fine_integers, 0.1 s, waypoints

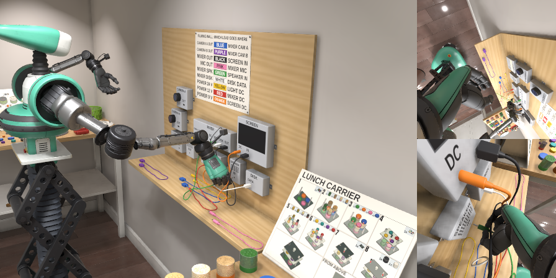R 585 -468 97, 47 29 -84, -3 -94 -34, 0, tips 18 35 107, 18 55 109, 7 46 62, -10 44 56, -22 42 51. L 406 253 408, 35 -91 -21, -10 -25 96, 20, tips 15 -29 124, 21 -64 125, 4 -65 125, -12 -65 122, -28 -67 109. Base. Camera -319 -1782 737, 51 82 -28, 85 -53 1
58497,-46781,9749,-27291,1526,-6713,23,1813,3514,10695,1846,5508,10897,673,4566,6204,-1043,4359,5571,-2200,4247,5076,40607,25332,40781,17876,1673,3979,2002,1455,-2919,12399,2100,-6386,12488,410,-6455,12513,-1245,-6465,12171,-2773,-6738,10924,0,0,0

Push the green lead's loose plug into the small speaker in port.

58884,-46881,9617,-27252,1047,-6615,24,1931,4774,10046,2169,4243,10148,675,4583,6044,-1053,4359,5563,-2147,4250,5084,40597,25338,40782,17942,1612,3922,1952,1463,-2903,12402,2098,-6405,12493,412,-6462,12510,-1247,-6458,12174,-2764,-6723,10922,-10,-36,-1
